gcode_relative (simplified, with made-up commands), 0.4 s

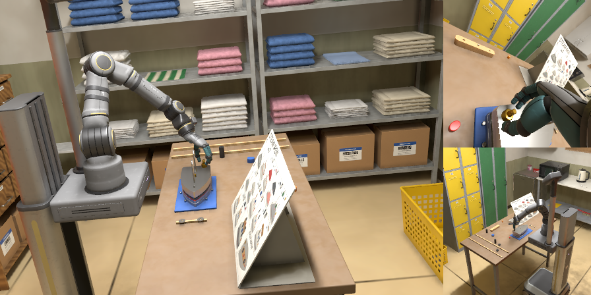R 387 157 92, 5 1 -100, 70 -72 3, 34, tips 13 14 105, 20 60 105, 6 60 105. Base. Camera 495 -1364 728, -2 93 -36, 100 -1 -9

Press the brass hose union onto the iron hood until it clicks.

G91 G1 X-0.1 Y0.2 Z8.5 A0.0 B0.0 C0.0 S30.0
M100 (thumb) -0.1 2.3 0.0
